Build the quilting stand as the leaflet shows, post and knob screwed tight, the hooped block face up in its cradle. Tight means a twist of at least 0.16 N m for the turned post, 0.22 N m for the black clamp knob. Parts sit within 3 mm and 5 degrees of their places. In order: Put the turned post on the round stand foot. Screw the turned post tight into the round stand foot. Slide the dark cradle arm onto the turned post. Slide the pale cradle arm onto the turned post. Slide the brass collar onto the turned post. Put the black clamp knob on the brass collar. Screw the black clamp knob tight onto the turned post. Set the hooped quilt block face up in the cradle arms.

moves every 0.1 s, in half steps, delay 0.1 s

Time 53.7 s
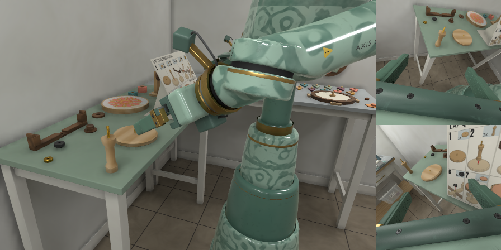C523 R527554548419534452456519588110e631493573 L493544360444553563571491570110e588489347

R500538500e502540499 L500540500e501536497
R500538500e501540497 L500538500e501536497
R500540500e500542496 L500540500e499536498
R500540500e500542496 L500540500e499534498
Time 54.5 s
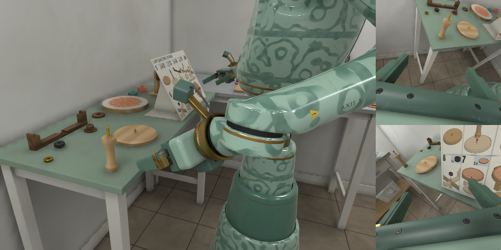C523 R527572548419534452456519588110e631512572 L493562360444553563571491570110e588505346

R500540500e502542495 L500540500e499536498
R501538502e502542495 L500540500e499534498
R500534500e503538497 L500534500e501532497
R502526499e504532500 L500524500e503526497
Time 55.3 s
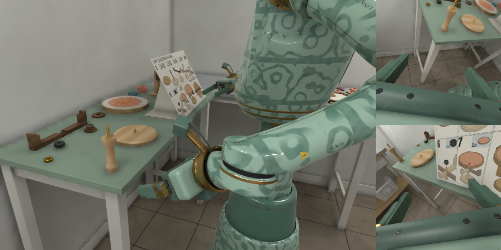C523 R527584548419534452456519588110e632526571 L493575360444553563571491570110e587516345

hold
L496500506496504500460
L491500515492510501460e491506499
L485498522490516502460e484516503
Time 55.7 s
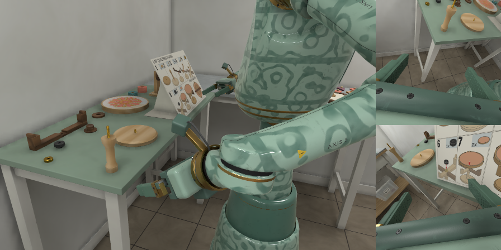C523 R528584548419534452456519588110e632526570 L492575362446555564573494568080e586517345

L480498528486522504484
L476498534483526505500
L475496539480530504500
L475494539480530504500
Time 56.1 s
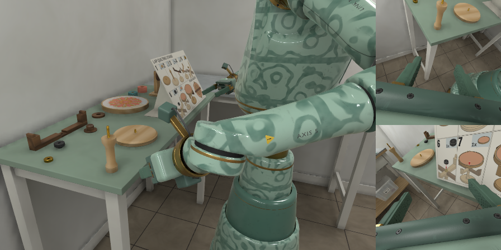C523 R527585548419534452456519588110e632526570 L487574369456561566585504553064e579517342

L475496537481530506500
L475496537481530506500
L475496537480530504500
L475496537480530504500
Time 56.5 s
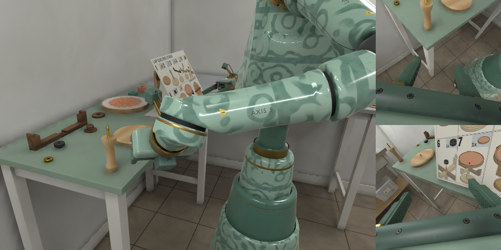C523 R527585548419534452456519588110e632526570 L482573376467569565593513534064e571515339

L472496536480530504500
L472496536480532504500
L475494537480530504500
L474494535481530506500
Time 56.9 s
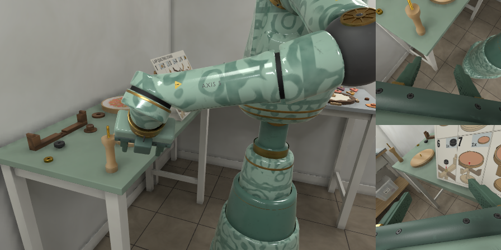C523 R527585548419534452456519588110e632526570 L476573384480578559598519508064e556510336

L474496535481530506500
L473496533480530504500e439498511
L473494533482530503500e448520520
L474494535483530505500
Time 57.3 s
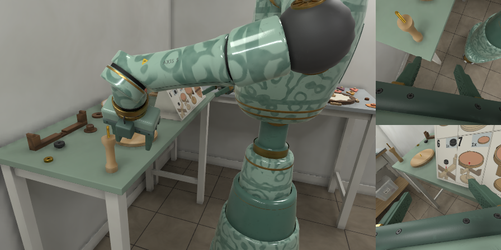C523 R527585548419534452456519588110e632526570 L470572392490586550596522483064e542506337

L472496536481530506500
L471494534481532506500
L469494535481532506500
L469494535480530504500
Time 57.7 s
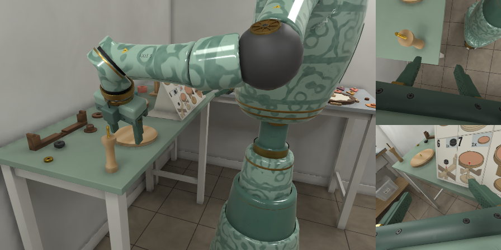C523 R527585548419534452456519588110e632526570 L464571399497592539588521457064e531513344

L471494534480530504500
L471494534481530506500
L471494534481530506500
L471494534481530506500
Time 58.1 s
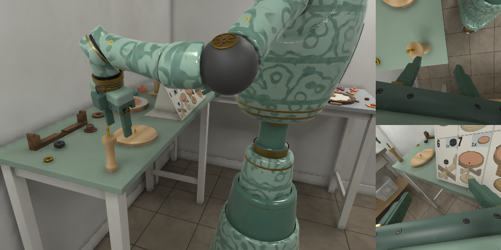C523 R527585548419534452456519588110e632526570 L457570407501597525575516436064e519519353

L470494532481530506500
L470494532481530506500
L470494532481530506500
L472500532483528505500
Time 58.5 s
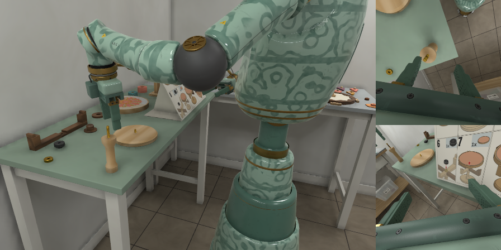C523 R527585548419534452456519588110e632526570 L450569414501600509558507419064e508520364

L476510525485522504500
L488522514490512502500
L497526503496504502500
L500518500
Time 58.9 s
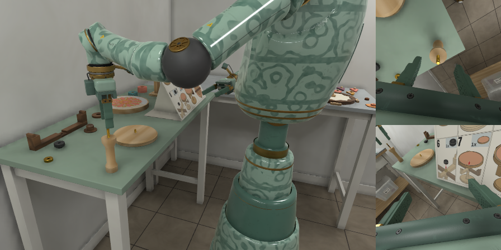C523 R527585548419534452456519588110e632526570 L446572419500600500546500411064e503521373

hold
hold
hold
L502514499
L502530499500502500500e510520509
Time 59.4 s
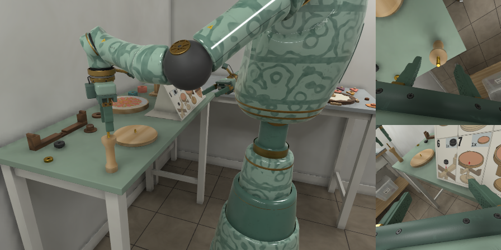C523 R527585548419534452456519588110e632526570 L446573419499600500546500411064e503523374

L500542500
L501546502
L500542500
L500538500501500502500
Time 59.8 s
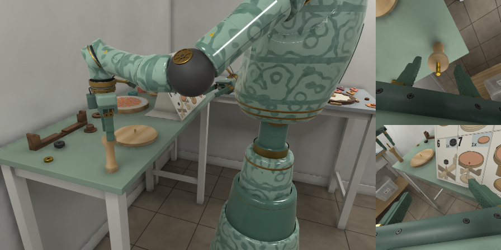C523 R527585548419534452456519588110e632526570 L446582419499600500545500411064e505527376

L500532500
L502526499
L502514499
hold
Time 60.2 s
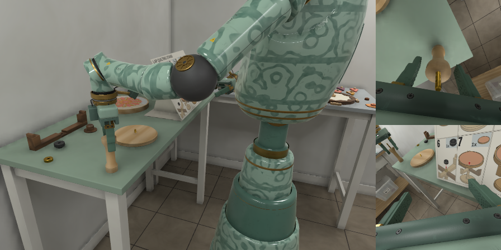C523 R527585548419534452456519588110e632526570 L446589419499600500545500411064e506529378

L500500500
hold
R500500500500500500460 L500500500500500500460
R500500500500500500460 L500498500500500500460
R500500500500500500460 L500498500500500500460
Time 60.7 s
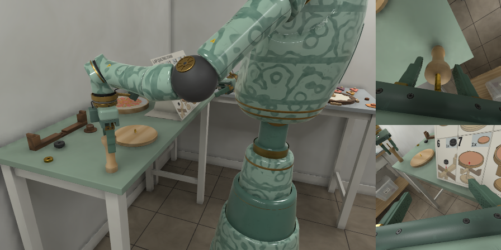C523 R527585548419534452456519588098e632526570 L446590419499600500545500411043e507530378

R502498499500500500474 L500498500500500500490
L500498500500500500490
R500500500 L500498500500500500490
R497500499 L500496500
